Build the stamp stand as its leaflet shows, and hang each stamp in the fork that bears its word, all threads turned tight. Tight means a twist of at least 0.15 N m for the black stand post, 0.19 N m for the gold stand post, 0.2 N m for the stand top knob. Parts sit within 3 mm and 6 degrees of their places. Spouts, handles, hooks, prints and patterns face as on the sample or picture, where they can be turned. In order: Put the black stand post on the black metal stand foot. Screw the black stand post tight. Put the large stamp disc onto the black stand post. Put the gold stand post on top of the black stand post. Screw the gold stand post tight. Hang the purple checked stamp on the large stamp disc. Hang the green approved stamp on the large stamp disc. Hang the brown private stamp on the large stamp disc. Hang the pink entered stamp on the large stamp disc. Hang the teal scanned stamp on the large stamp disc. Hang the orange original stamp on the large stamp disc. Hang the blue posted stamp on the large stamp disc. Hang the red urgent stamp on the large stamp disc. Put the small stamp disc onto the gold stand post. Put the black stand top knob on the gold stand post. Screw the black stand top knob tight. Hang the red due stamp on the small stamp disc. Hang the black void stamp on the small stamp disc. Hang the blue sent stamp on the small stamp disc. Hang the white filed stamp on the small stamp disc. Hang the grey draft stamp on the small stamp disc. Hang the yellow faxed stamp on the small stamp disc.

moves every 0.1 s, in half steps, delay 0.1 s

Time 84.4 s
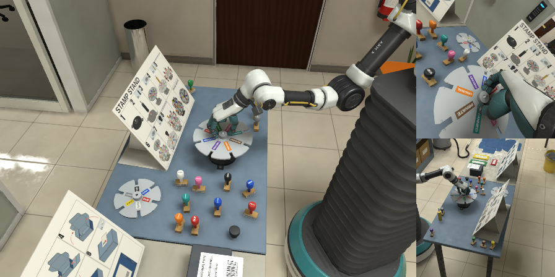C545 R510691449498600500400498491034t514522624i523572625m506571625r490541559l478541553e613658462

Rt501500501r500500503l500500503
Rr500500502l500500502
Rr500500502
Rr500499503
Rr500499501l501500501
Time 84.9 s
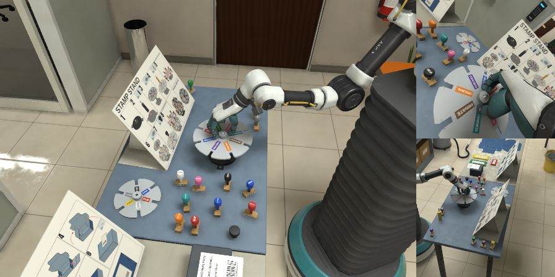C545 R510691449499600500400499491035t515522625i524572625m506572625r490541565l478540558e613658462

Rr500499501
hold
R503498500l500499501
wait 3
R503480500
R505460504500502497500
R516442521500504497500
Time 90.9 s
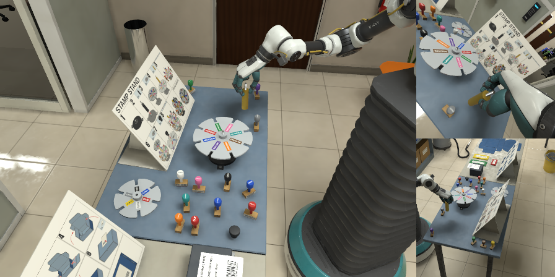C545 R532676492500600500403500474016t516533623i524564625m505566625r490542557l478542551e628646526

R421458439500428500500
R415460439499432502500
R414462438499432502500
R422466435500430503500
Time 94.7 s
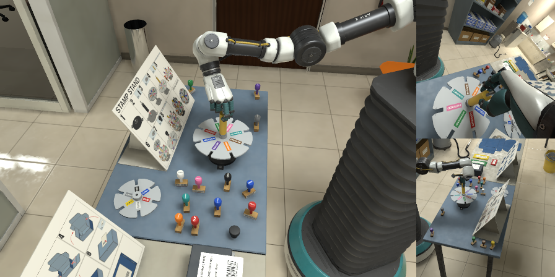C545 R510669450502600496540496408016t516533623i524563625m505565625r490543556l478542551e575619471

hold
R506496500
hold
hold
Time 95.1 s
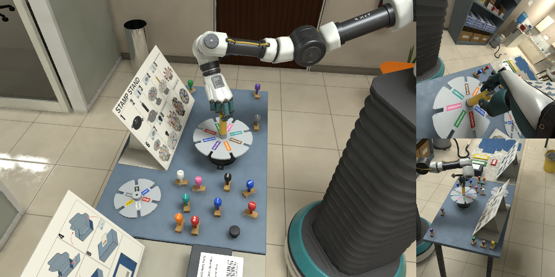C545 R510669450502600496540496408016t516533623i524563625m505565625r490543556l478542551e575619471

R503496500500520500500
R504496498500544500500t501526489i497485495m501484492
R504496498502564501500t501524490i497486495
R504496498500574500500t501523491i497487496m500485493
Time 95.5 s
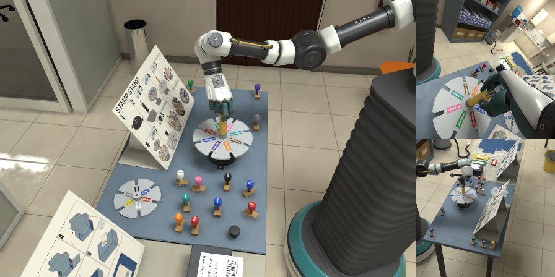C545 R510669450502600496527496404016t516533623i524564625m506566625r490543556l478542551e578626474

R504496498500584500500t502522492i497488496m499486494
R504496498499596502500
R504496498499604502500t502521492
R503496497499608502500i498488496
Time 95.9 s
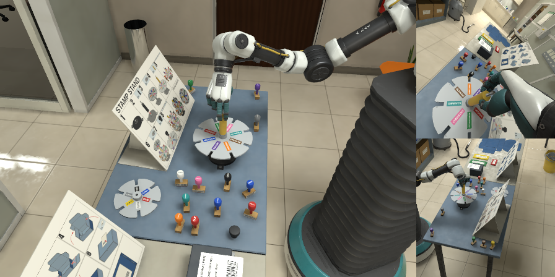C545 R511669450499600497471497404017t515533623i524564625m506566625r490543556l478542551e591643480

R503496497500610500500t503522492
R503496497500610500500t503525490i497487495m499485493
R501496498500610500500
R501496498502608501500
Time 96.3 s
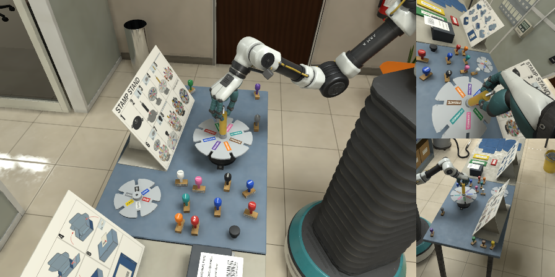C545 R511669449497600497414496449017t515533623i524564625m506566625r490543556l478542551e604654473

R500496500503608500500t503526489i498486495m500484492
R502496501503608500500t503527488
R502496501503610500500i498485495
R502496501503610500500t502527489
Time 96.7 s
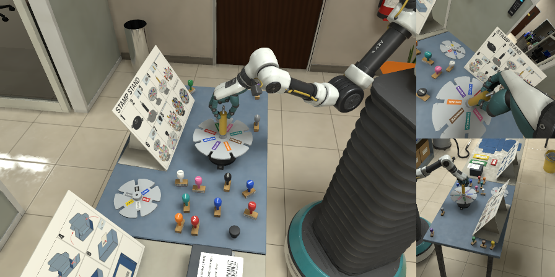C545 R511669449497600500402497520017t516533623i523564625m506565624r490543556l478542551e608654454

R502496501503610500500
R502496501502608501500
R503496503502606501500
R502498504500602500500
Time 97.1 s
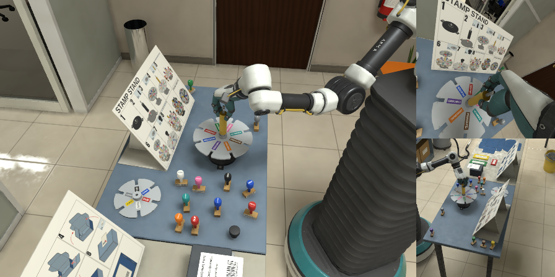C545 R510669449498600502442497581017t516532623i524564625m506565624r490543556l478542551e601645444

R502498504501592498500
R503496503501574498500
R506498502501542498500t501516495i499492498m500491497
R506498502498498499500t500502500i500499500m500499500
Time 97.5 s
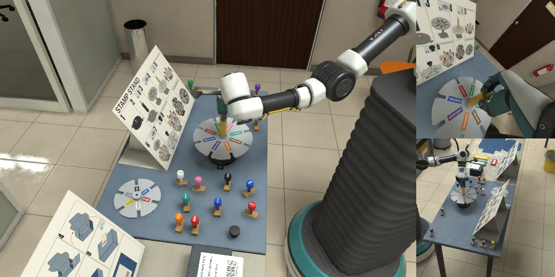C545 R510669449499600504500496600017t516532624i523563625m506565624r490543556l478542551e588629441

R506498502496456499500t500498500i500502500m500502500
R507498501496426499500t500497500i500504500m500504500
R507500501498406499500
R506498500498396499500m500500499
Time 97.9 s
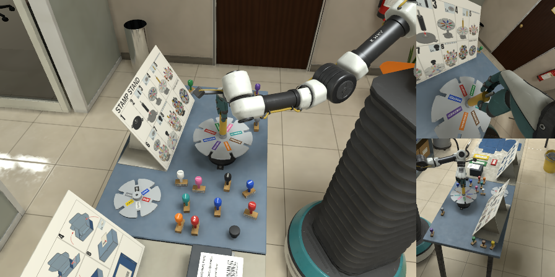C545 R510669449499600502481498598023t517528624i524565625m506567624r490543556l478542551e593635442

R504498501498394499500i499500500m500498500
R503496503498394499500m500498500
R504496501498390499500t499498500m500500501r500499502l500499501
R503496500500390500500l500500502
